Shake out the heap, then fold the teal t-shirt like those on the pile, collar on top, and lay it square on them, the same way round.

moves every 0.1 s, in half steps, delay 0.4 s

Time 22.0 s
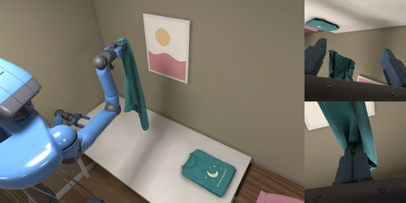C540 R445629536544500590410500544006e419708483 L342801549586552502498500600094e293794472

L529520495500500474500
L521514495501500480500
L513508496500500488500
L507504497499500494500
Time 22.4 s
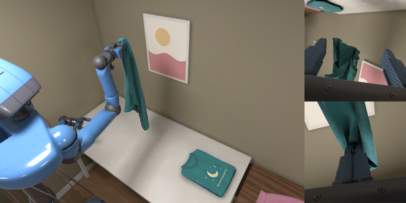C540 R445629536544500590410500544006e419708483 L350806547595531500500500600094e293794467

hold
hold
hold
R494492497 L504506501500498502476
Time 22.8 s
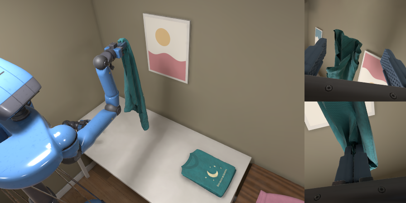C540 R445629536544500590410500544006e419708483 L354809546598518500500500600094e293794466

R485482495 L510512504497494506500
R473470491 L513522506495490507500
R463460488 L516530511492486511500
R458454487 L518534513492482513500
R458452487 L518534515494480513500
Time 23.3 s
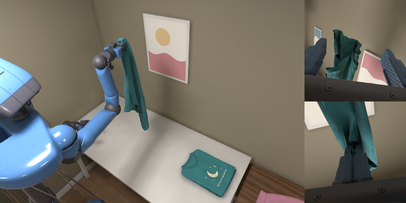C540 R444628536544500590410500544006e419708483 L355810547598518501498501600094e293794466

R458454487 L515532517496478512500
R458454485 L513530518498478512500
R460454485 L513528520498480512500
R462456488 L511524522500480510500
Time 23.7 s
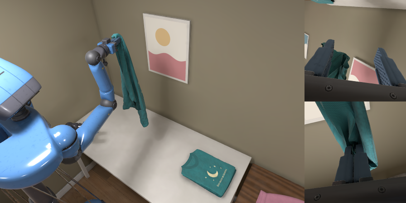C540 R437619534544500590410500544006e414700486 L359817549596527511487506599070e293794464

R461458490 L509520522505478509500
R462458488 L506516523505478507500
R463460488 L506510523507480507500
R465462488 L504506523509480508500
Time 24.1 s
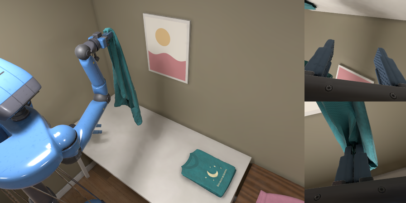C540 R429610531544500590410500544006e406690488 L362823553591534524473506596070e292794461

R467464489 L504502525509480506500
R469464489 L504498527512480504500
R471466491 L504492525514480502500
R473468491 L504486523516482501500
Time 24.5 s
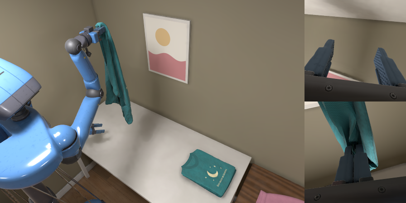C540 R420601529544500590410500544006e398680488 L364827559583539541456499590070e290793460

R475472492 L504480523516482499500
R475474492 L505476521518482499500
R477476492 L505470519519484497500
R481476493 L505466517521486495500
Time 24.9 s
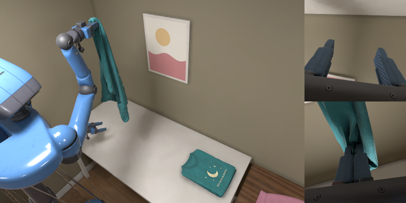C540 R413593527544501590410500544006e390673487 L365826565574536556443490582070e289793459

R483478493 L506460513523486496500
R485482495 L506456511523486494500
R488486496 L507450507524488492500
R490488496 L508450503524488490500
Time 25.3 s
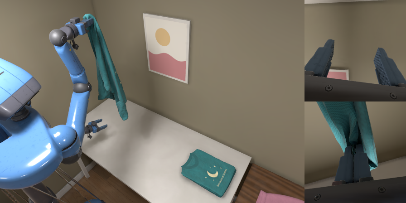C540 R408588525544500590410500544006e384667485 L366820569567526570433480572070e288793459

R492492497 L510446500526488490500
R494494497 L513444496526490488500
L517444495527494486500
L521446495529496486500
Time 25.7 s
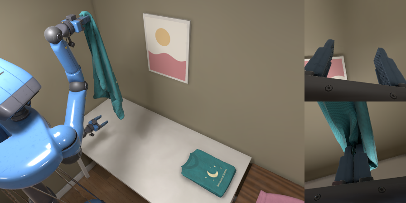C540 R405584525544500590410500544006e380663484 L367810572560509579425472560070e288793460

L525448494529496486500
L528452490527496486500
L532454489527496486500
L535456485527498484500
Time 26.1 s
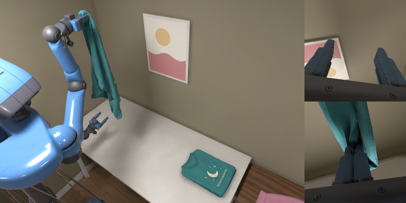C540 R404583524544500590410500544006e378662483 L370799571555487583419468549070e288793461

L539456482527502484500
L544456479529502485500
L547456473529504483500
L548458469527506482500
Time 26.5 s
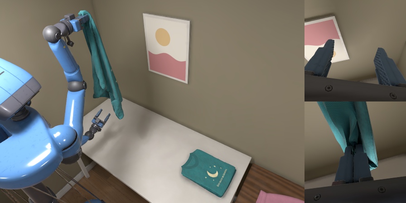C540 R404584524544500590410500544006e378662483 L377788569550465579414468540070e291794466

L550458466529506483500
L553458460529508483500
L552460454529510483500
L551460448528512480500
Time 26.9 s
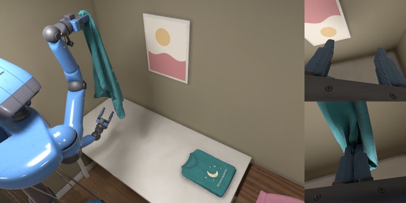C540 R404584524544500590410500544006e378662483 L386779564545443568411471535070e299793473

L550458443528514480500
L549458439530514481500
L545462438528514480500
L538466441523516482500
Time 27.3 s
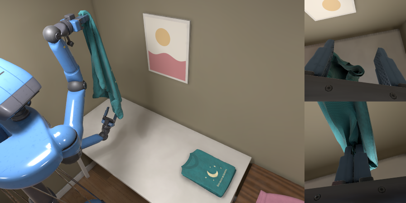C540 R404584524544500590410500544006e378662483 L398770555540424551409476535070e310791480

L526474452518512487500
L515482468514508490500
L505490483
hold
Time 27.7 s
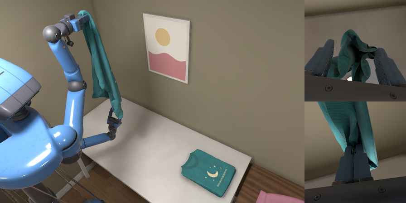C540 R404584524544500590410500544006e378662483 L408761541531410530410483541070e324786486

L498500500
hold
hold
hold
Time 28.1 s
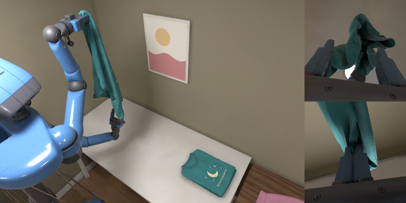C540 R404584524544500590410500544006e378662483 L411758535527406521412484544070e330783488

hold
hold
hold
hold
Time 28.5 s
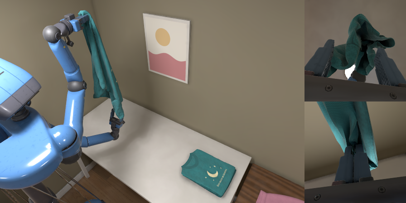C540 R404584524544500590410500544006e378662483 L411758536527406521412484544070e330783488

hold
hold
hold
hold
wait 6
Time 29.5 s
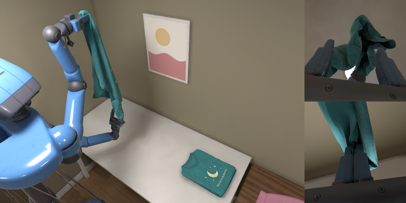C540 R404584524544500590410500544006e378662483 L411758536527406521412484544070e330783488

L502492498
L507482497
L511470498
L512462498
L514456500
L516452503
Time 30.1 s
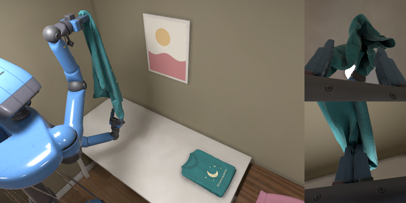C540 R404584524544500590410500544006e378662483 L411758536527406521412484544070e330783488

L513452506
L511458508
L509468508
L505478505
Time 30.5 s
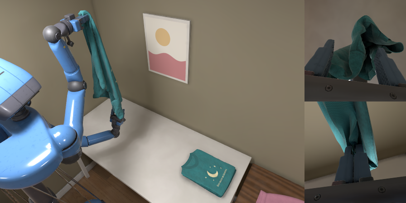C540 R404584524544500590410500544006e378662483 L414750535527406521412484544070e330783487

L502488502
hold
hold
L500500500
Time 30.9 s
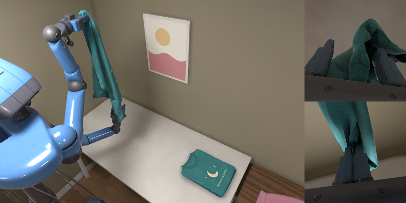C540 R404584524544500590410500544006e378662483 L417741537527406521412484544070e331783488

hold
L500500500500500500460
L500498500500500500460
L498498498500500500460
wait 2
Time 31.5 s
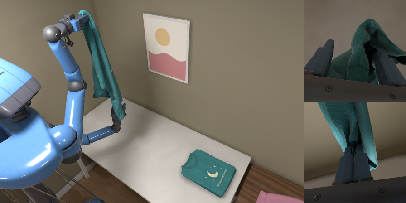C540 R404584524544500590410500544006e378662483 L417740538527406521412484544070e331783488

L500500500500500498460
L500500500500500498460
L500498500500500500473
hold
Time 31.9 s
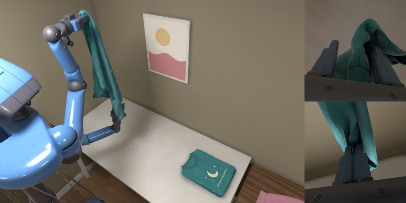C540 R404584524544500590410500544006e378662483 L417740537527406521412484544049e331783488

hold
hold
hold
hold
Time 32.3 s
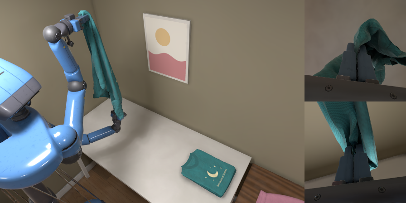C540 R404584524544500590410500544006e378662483 L417740538527406521412485544007e332783488

hold
hold
hold
hold
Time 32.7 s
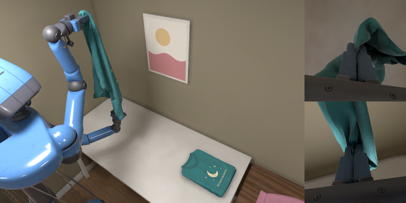C540 R404584524544500590410500544006e378662483 L417740538527406521412485544007e332783488

hold
hold
hold
hold
hold
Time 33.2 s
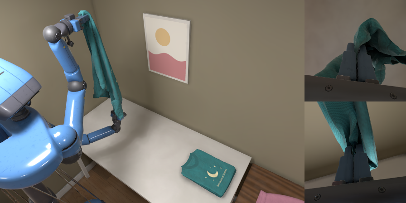C540 R404584524544500590410500544006e378662483 L417740538527406521412485544007e332783488

R513500496 L498494510498500502500
R529502495 L498486524495500503500
R552508490 L495476540495498505500
R571514489 L493470554493498507500
R581518487500498500500 L492464561490498509500
R585522486 L489462565488498510500
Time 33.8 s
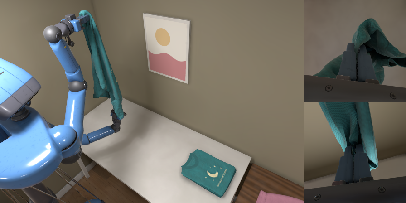C540 R406584524544500590410500544006e380662483 L417739539527406522412485544007e331783488

R586526484502498500500 L483462564488498510500
R580528485 L480464560489498508500
R576528484500498500500 L481466556489498508500
R576532484 L481468554486500510500
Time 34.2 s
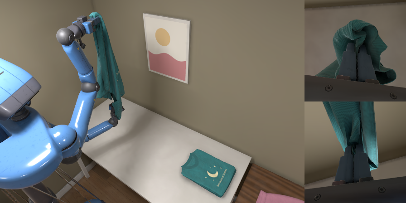C540 R421587522543500590410500543006e396665483 L415732551532409528412482544007e330783491

R576536484500498500500 L482470550486500510500
R574538484 L482472546487500508500
R572540483 L483476542485500508500
R570540483502498500500 L485480540484500510500
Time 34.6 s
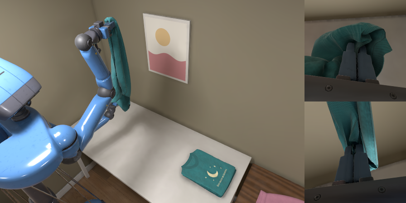C540 R439594519542500591409500542006e419672477 L412724565538415536413480545007e327783494

R566542482 L486484536484502510500
R564544480500498500500 L489486533484502510500
R562546482 L491490529484502512500
R562548480498498502500 L494494525482502511500
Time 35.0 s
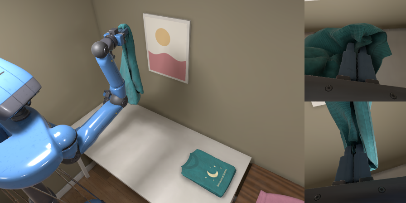C540 R455603515541500591409500541006e435681469 L408718575544422545414479547007e325783496

R564556478498496502500 L496500522482504511500
R567562477498496502500 L503506519482504511500
R569568477498498502500 L508512515480504511500
R569572477498498502500 L510512512480506511500
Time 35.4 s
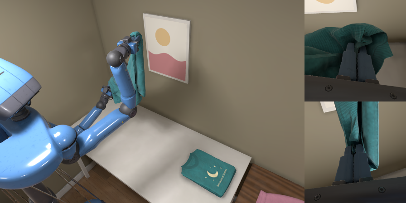C540 R470613511539500592408500539006e447691460 L406716582551432553417478551007e323783498

R567576477498498502500 L513514510480506513500
R565578476498496502500 L513510506480506513500
R560580478498496502500 L512504504480504511500
R554584479496498501500 L512496502482504509500
